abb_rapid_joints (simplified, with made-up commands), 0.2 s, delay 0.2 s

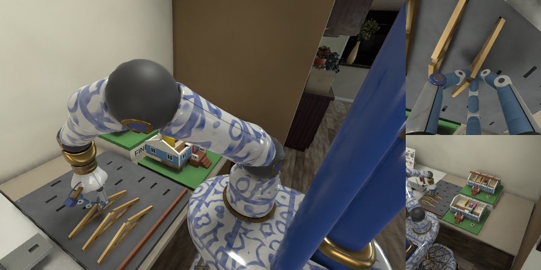R joints -64 52 -52 101 51 53 -10, 485 218 45, 0 0 -100, 100 0 0, 5, tips 0 -14 146, 6 5 146, -7 5 145. Torso joints 537. Base. Camera 27 415 558, 38 -77 -51, -88 -48 7
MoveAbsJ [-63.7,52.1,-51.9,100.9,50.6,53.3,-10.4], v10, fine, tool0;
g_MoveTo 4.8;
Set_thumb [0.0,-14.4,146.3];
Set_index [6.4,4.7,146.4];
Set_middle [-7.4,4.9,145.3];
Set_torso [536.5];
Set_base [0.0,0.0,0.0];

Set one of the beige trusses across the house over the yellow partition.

MoveAbsJ [-64.7,49.3,-54.0,101.0,47.9,55.6,-8.8], v150, fine, tool0;
g_MoveTo 0.0;
Set_thumb [0.0,-3.8,140.8];
Set_index [-6.0,-4.1,137.9];
Set_middle [2.7,-2.0,138.3];
